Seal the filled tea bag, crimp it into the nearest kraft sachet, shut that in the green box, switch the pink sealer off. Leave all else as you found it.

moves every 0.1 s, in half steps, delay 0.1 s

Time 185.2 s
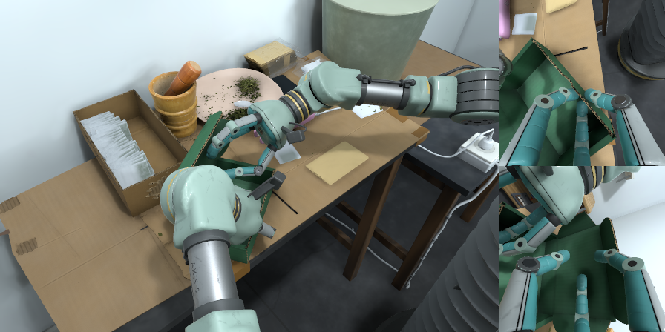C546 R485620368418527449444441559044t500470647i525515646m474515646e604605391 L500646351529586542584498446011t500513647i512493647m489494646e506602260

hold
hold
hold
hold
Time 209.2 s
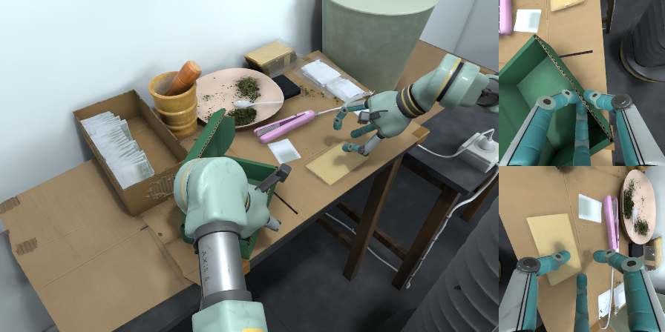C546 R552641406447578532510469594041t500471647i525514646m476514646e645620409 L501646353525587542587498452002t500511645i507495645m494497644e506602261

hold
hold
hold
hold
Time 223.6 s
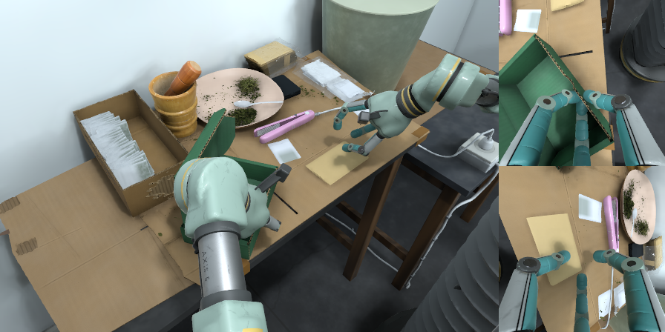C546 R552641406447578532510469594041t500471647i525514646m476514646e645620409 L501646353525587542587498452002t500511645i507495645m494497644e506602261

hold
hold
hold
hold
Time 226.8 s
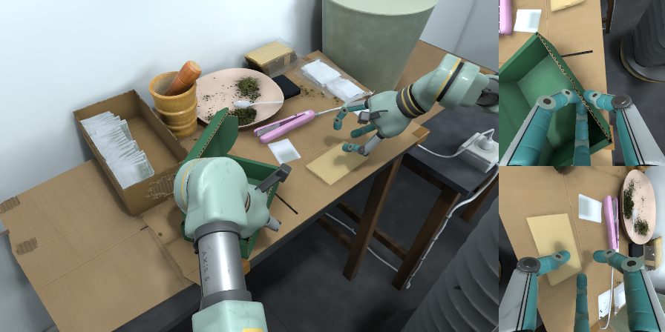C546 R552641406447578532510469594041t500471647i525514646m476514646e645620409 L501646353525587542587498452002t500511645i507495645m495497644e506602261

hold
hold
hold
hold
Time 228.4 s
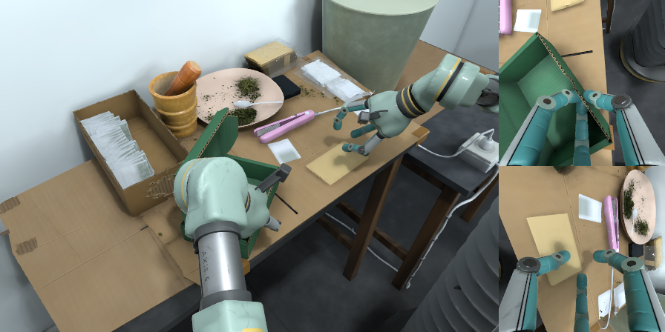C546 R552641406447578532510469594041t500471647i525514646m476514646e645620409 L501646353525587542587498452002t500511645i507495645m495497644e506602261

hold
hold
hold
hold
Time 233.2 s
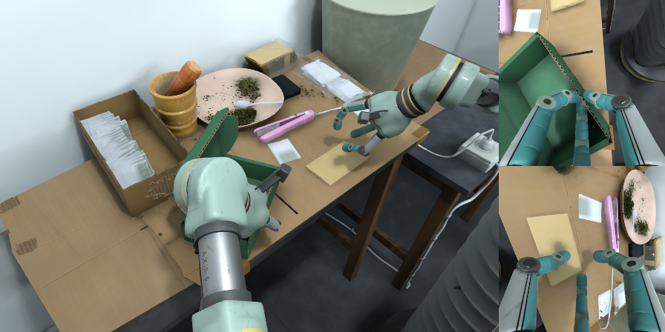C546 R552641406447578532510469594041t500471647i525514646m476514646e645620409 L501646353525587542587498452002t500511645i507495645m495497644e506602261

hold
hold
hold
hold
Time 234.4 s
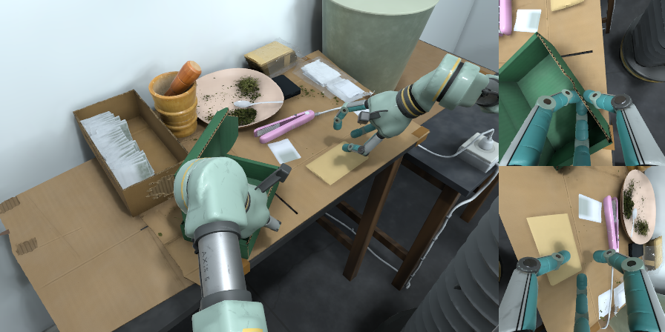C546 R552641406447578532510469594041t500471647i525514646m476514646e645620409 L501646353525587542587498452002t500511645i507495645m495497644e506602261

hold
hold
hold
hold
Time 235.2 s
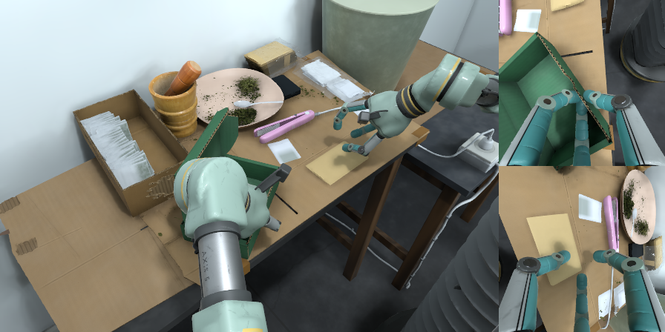C546 R552641406447578532510469594041t500471647i525514646m476514646e645620409 L501646353525587542587498452002t500511645i507495645m495497644e506602261

hold
hold
hold
hold
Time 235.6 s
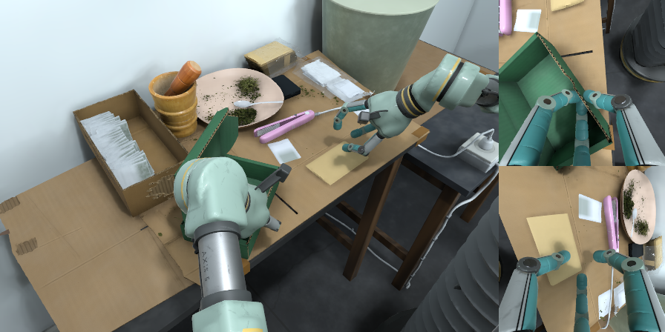C546 R552641406447578532510469594041t500471647i525514646m476514646e645620409 L501646353525587542587498452002t500511645i507495645m495497644e506602261

hold
hold
hold
hold
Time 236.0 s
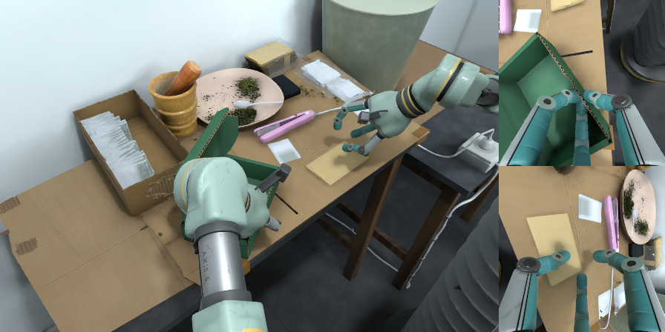C546 R552641406447578532510469594041t500471647i525514646m476514646e645620409 L501646353525587542587498452002t500511645i507495645m495497644e506602261

hold
hold
hold
hold
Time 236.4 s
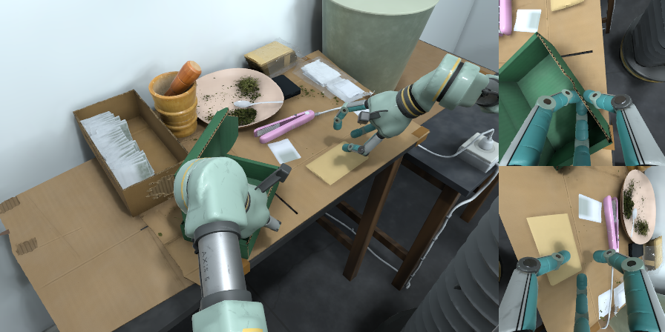C546 R552641406447578532510469594041t500471647i525514646m476514646e645620409 L501646353525587542587498452002t500511645i507495645m495497644e506602261

hold
hold
hold
hold
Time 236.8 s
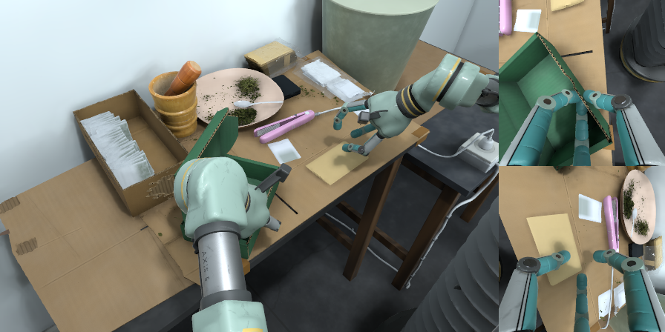C546 R552641406447578532510469594041t500471647i525514646m476514646e645620409 L501646353525587542587498452002t500511645i507495645m495497644e506602261

hold
hold
hold
hold
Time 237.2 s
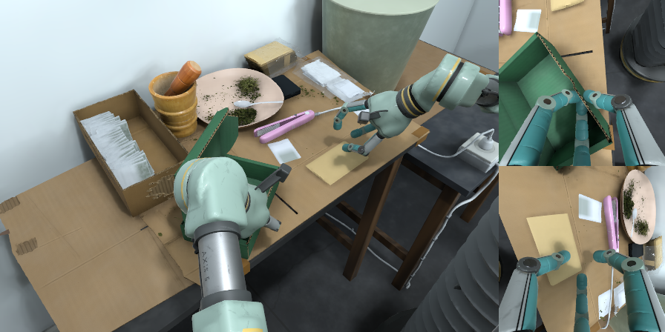C546 R552641406447578532510469594041t500471647i525514646m476514646e645620409 L501646353525587542587498452002t500511645i507495645m495497644e506602261

hold
hold
hold
hold
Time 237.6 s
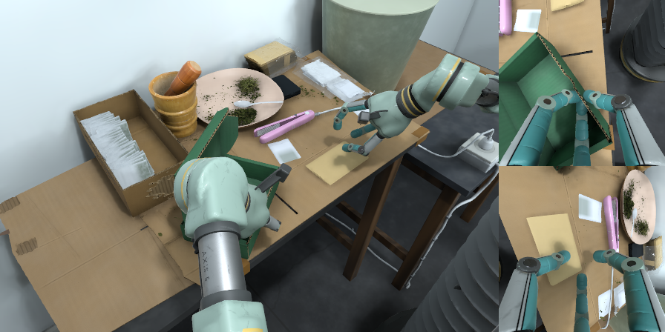C546 R552641406447578532510469594041t500471647i525514646m476514646e645620409 L501646353525587542587498452002t500511645i507495645m495497644e506602261

hold
hold
hold
hold
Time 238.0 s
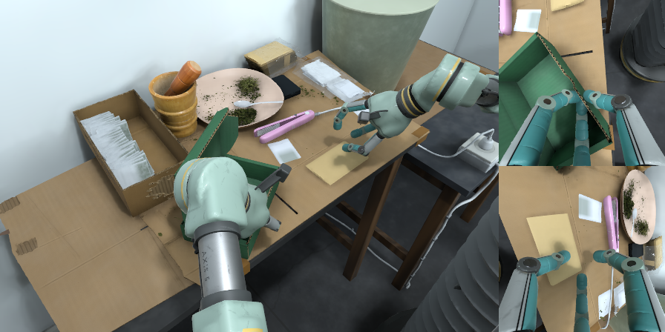C546 R552641406447578532510469594041t500471647i525514646m476514646e645620409 L501646353525587542587498452002t500511645i507495645m495497644e506602261

hold
hold
hold
hold
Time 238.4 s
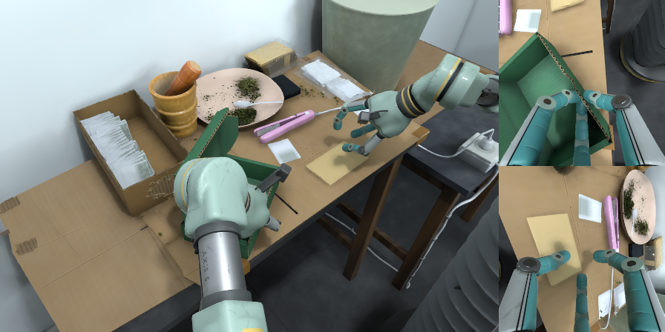C546 R552641406447578532510469594041t500471647i525514646m476514646e645620409 L501646353525587542587498452002t500511645i507495645m495497644e506602261

hold
hold
hold
hold
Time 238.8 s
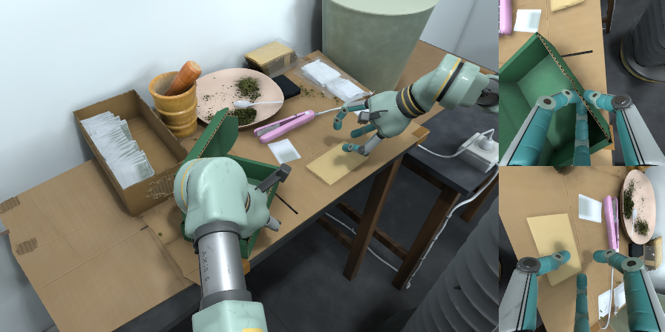C546 R552641406447578532510469594041t500471647i525514646m476514646e645620409 L501646353525587542587498452002t500511645i507495645m495497644e506602261

hold
hold
hold
hold
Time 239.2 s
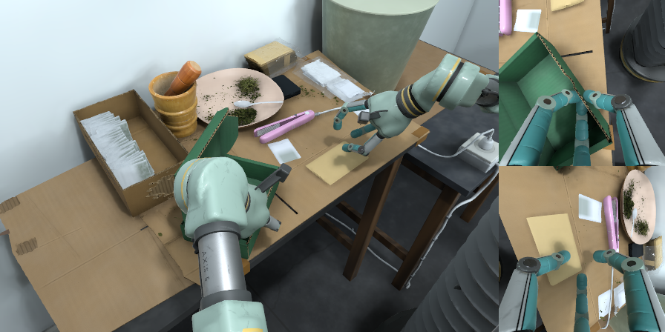C546 R552641406447578532510469594041t500471647i525514646m476514646e645620409 L501646353525587542587498452002t500511645i507495645m495497644e506602261

hold
hold
hold
hold
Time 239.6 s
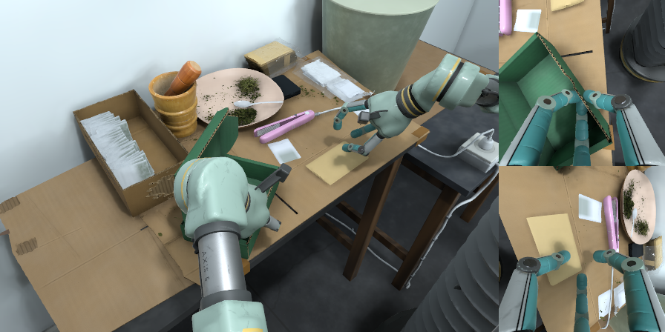C546 R552641406447578532510469594041t500471647i525514646m476514646e645620409 L501646353525587542587498452002t500511645i507495645m495497644e506602261

hold
Li493504496
hold
Li493505496
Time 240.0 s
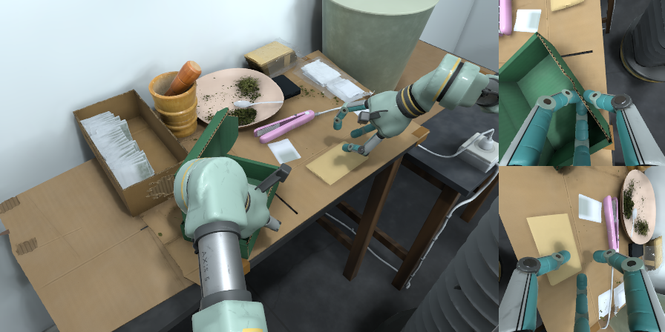C546 R552641406447578532510469594041t500471647i525514646m476514646e645620409 L501646353525587542587498452002t500511645i507495645m495497644e506602261

hold
hold
hold
hold
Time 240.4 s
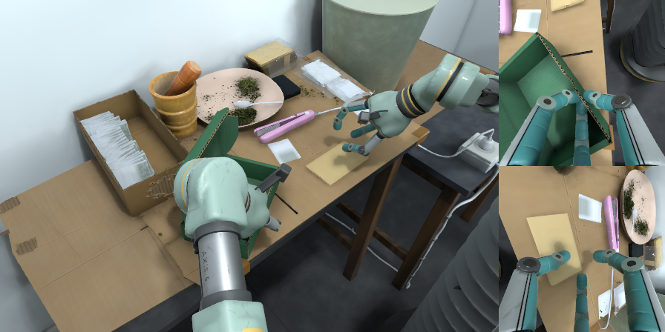C546 R552641406447578532510469594041t500471647i525514646m476514646e645620409 L501646353525587542587498452002t500511645i507495645m495497644e506602261

hold
hold
hold
hold
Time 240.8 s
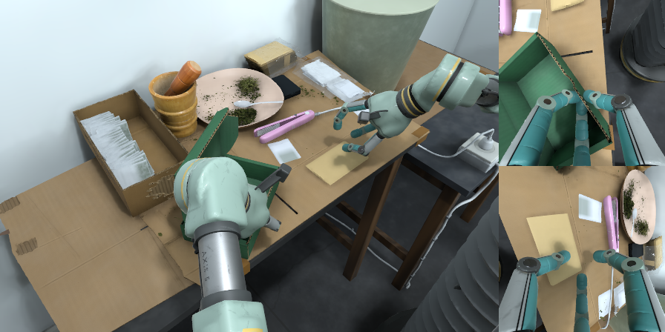C546 R552641406447578532510469594041t500471647i525514646m476514646e645620409 L501646353525587542587498452002t500511645i507495645m495497644e506602261

hold
hold
hold
hold
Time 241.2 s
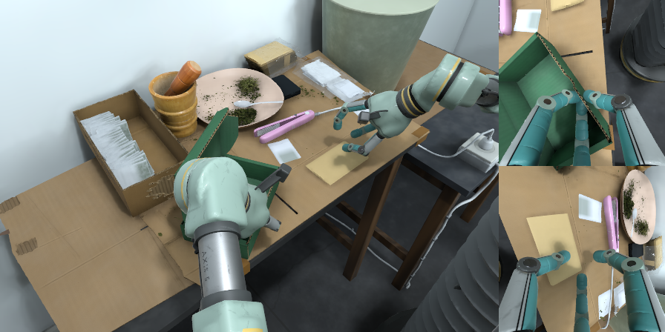C546 R552641406447578532510469594041t500471647i525514646m476514646e645620409 L501646353525587542587498452002t500511645i507495645m495497644e506602261

hold
hold
hold
hold
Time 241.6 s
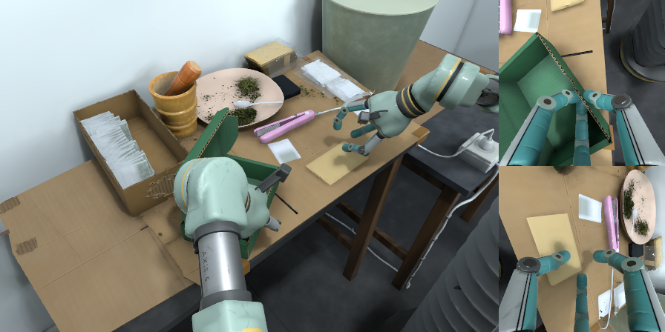C546 R552641406447578532510469594041t500471647i525514646m476514646e645620409 L501646353525587542587498452002t500511645i507495645m495497644e506602261

hold
hold
hold
hold
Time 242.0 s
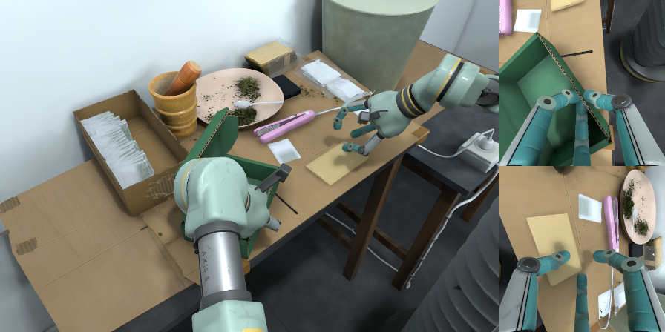C546 R552641406447578532510469594041t500471647i525514646m476514646e645620409 L501646353525587542587498452002t500511645i507495645m495497644e506602261

hold
hold
hold
hold
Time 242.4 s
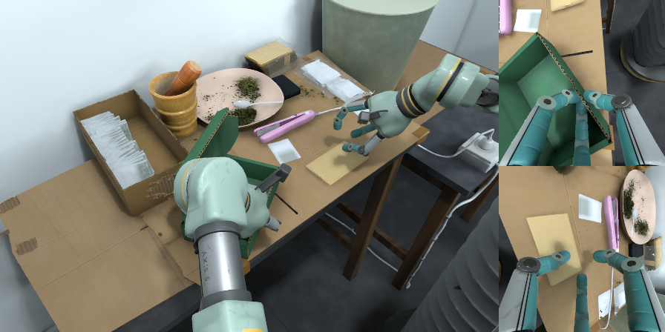C546 R552641406447578532510469594041t500471647i525514646m476514646e645620409 L501646353525587542587498452002t500511645i507495645m495497644e506602261

hold
hold
hold
hold
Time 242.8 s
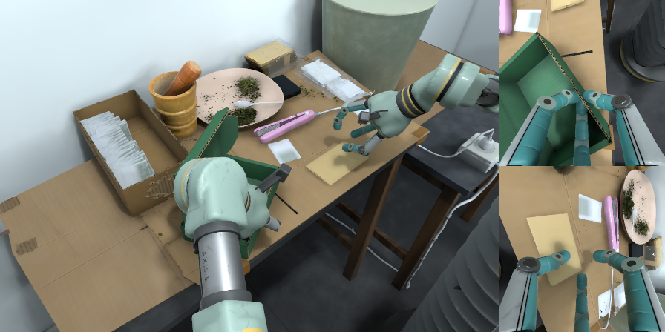C546 R552641406447578532510469594041t500471647i525514646m476514646e645620409 L501646353525587542587498452002t500511645i507495645m495497644e506602261

hold
hold
hold
hold
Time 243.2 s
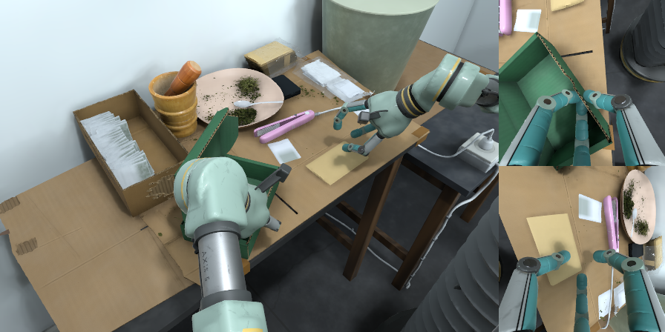C546 R552641406447578532510469594041t500471647i525514646m476514646e645620409 L501646353525587542587498452002t500511645i507495645m495497644e506602261

hold
hold
hold
hold
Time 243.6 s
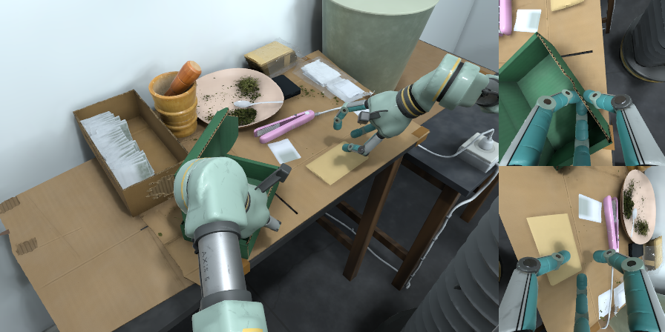C546 R552641406447578532510469594041t500471647i525514646m476514646e645620409 L501646353525587542587498452002t500511645i507495645m495497644e506602261

hold
hold
L499498496500506500500
L497496489500512500500
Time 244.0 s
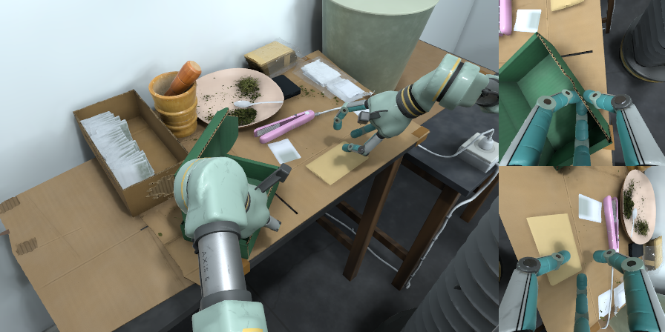C546 R552641406447578532510469594041t500471647i525514646m476514646e645620409 L501646353525587542587498452002t500511645i507495645m495497644e506602261

L491496483500520500500
L488496478500524500500
L486496477500528500500
L486496477499528502500
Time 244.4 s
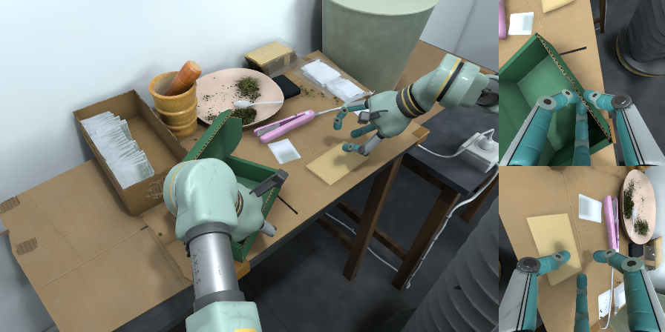C546 R552641406447578532510469594041t500471647i525514646m476514646e645620409 L500646351530587539582498443002t500511645i507495645m495497644e505601261

L486496477499528502500
L486498477499528502500
L483498478500530500500
L483498478500530500500
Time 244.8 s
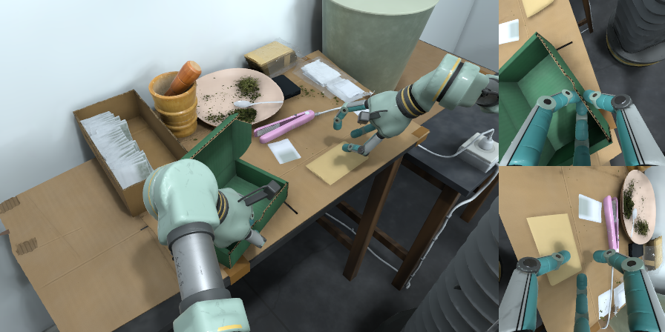C546 R552641406447578532510469594041t500471647i525514646m476514646e645620409 L497646347536587533571498429002t500511645i507495645m494497644e504599262

L485496481500528500500
L485496481499528502500
L488496484498524499500
L491496487500520500500
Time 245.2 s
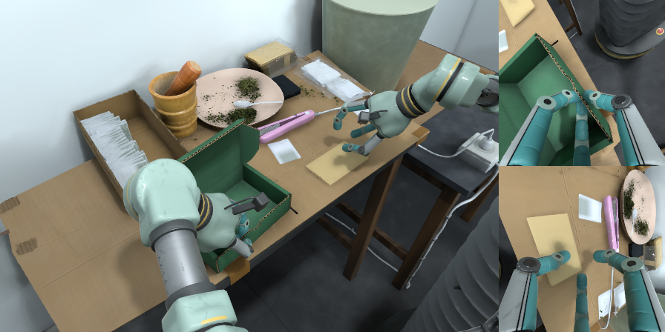C546 R552641406447578532510469594041t500471647i525514646m476514646e645620409 L494646343541587526557498418002t500511645i507495645m494497644e503598265

hold
hold
hold
hold
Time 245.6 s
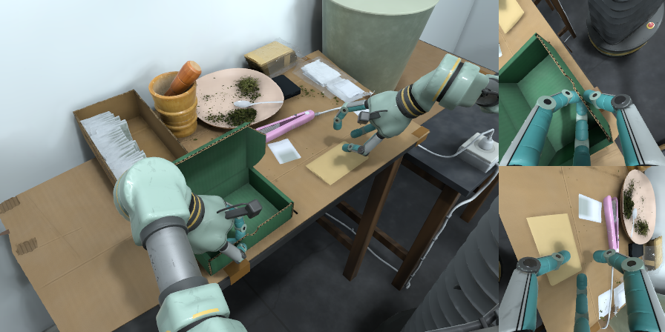C546 R552641406447578532510469594041t500471647i525514646m476514646e645620409 L492646341543587523549498413002t500511645i507495645m494497644e502597266

hold
hold
hold
hold
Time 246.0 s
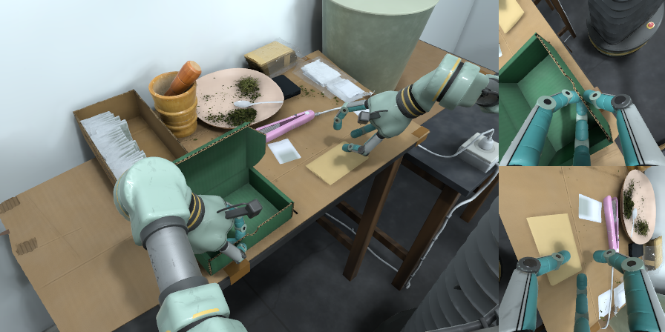C546 R552641406447578532510469594041t500471647i525514646m476514646e645620409 L492646341543587523549498413002t500511645i507495645m494497644e502597266

hold
hold
hold
hold
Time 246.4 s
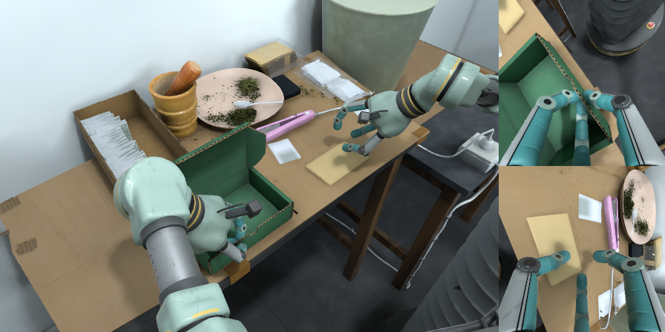C546 R552641406447578532510469594041t500471647i525514646m476514646e645620409 L492646341543587523549498413002t500511645i507495645m494497644e502597266

hold
hold
hold
hold
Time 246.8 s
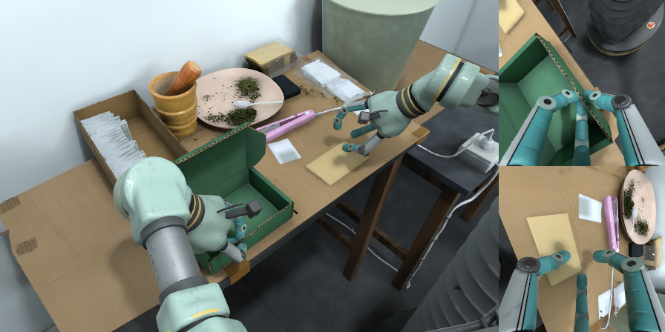C546 R552641406447578532510469594041t500471647i525514646m476514646e645620409 L492646341543587523549498413002t500511645i507495645m494497644e502597266

hold
hold
hold
hold
